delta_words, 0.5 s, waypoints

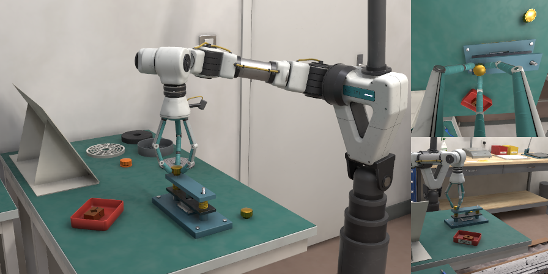R -82 495 1308, 0 100 0, -7 0 -100, 28, tips 0 -20 199, 18 10 199, -17 11 200. Camera 607, 0 30 95, 100 1 0

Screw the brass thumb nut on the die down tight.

R right 0 ccw 47 open 10t500494500i504503500m494503499
